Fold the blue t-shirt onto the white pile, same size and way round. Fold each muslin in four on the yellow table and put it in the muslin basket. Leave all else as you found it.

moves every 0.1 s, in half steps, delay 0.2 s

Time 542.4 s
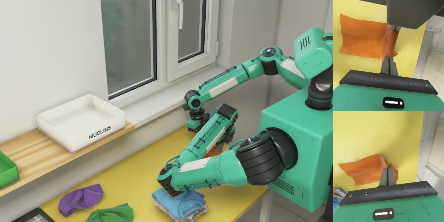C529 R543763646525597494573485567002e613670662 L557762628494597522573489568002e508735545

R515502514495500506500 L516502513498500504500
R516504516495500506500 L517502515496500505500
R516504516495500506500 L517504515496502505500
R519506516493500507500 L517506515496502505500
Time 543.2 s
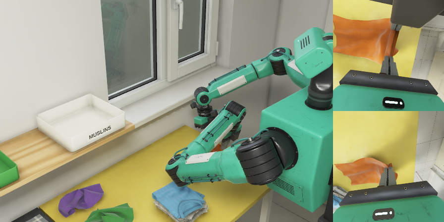C529 R549765652517598486574497567002e625673667 L563764635487598517574498567002e515732555

R517516515491500508500e527514508 L517514515493500507500
R516518513494500509500 L516518513494500509500
R516520513494500509500 L516520513492500510500
R515520511493500507500 L513520513493500507500
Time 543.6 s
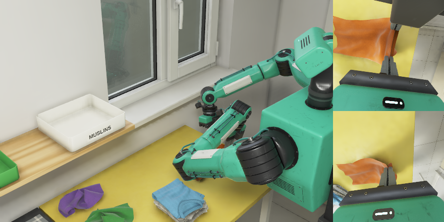C529 R553768656510598480574506567002e632675670 L568767639482598511574506567002e522730560

R514522510491500508500 L512520511493500507500
R511520509494500509500 L511520509493500507500
R512518506494500509500 L510518508494500509500
R509516503493500507500 L508516504496500508500
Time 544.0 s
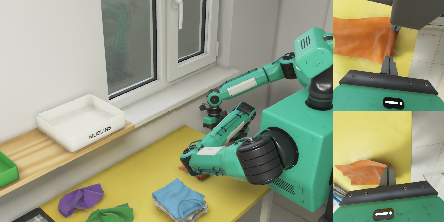C529 R557773660504597475573514567002e639680671 L571772642476597505573514567002e529729565

R507516503493500507500 L507514503495500506500
R504514502495500506500 L504514502495500506500
R504510502496500505500 L504512502496502505500
R503508501496500505500 L503508501496502505500
